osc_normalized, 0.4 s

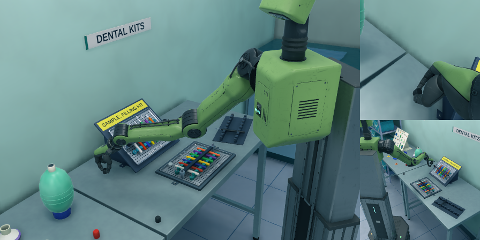R 601 -475 50, 2 -3 -100, 71 -70 3, 6, tips 15 31 124, 16 61 126, 7 44 67, -10 38 59. Base. Camera 547 847 917, -19 -87 -45, -97 23 -4

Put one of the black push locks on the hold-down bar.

[-0.330, 0.090, 0.159, -0.061, -0.085, -0.037, 1.00, 0.000, 0.000, 0.000, 0.000, 0.000, 0.000, 0.000, 0.000, 0.000, 0.000, 0.000, 0.000, 0.000, 0.000, 0.000]
